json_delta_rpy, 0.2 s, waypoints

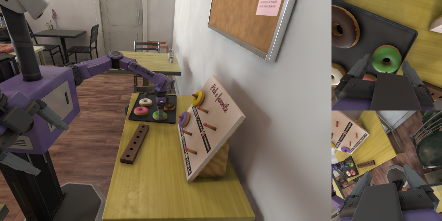R 339 -394 372, 36 32 -88, -20 -89 -40, 94. L 540 329 40, 0 0 -100, 12 -99 0, 94. Camera 594 -702 658, -2 87 -50, 100 5 5

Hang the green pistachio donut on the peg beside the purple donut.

{"right": {"position": {"x": 0.0, "y": 0.1, "z": 0.0}, "rotation": {"roll": 0.0, "pitch": 0.0, "yaw": -0.1}}, "left": {"position": {"x": -0.4, "y": -0.2, "z": -7.2}}}
